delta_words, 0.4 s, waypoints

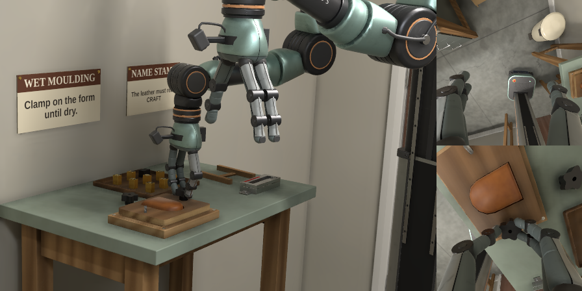R -56 411 1522, 0 100 0, -54 0 84, 21, tips 0 -21 145, 12 16 148, -12 19 146. L 35 174 1018, 0 100 0, -51 0 86, 126, tips 0 75 145, 12 -74 147, -12 -74 147. Base. Camera 469, 1 20 98, 100 -5 0

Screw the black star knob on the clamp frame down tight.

R right 2 up 1 away 1 tipaway 0 open 9t500495500i500506500m500506500 L right 1 tipaway 0 B500500500
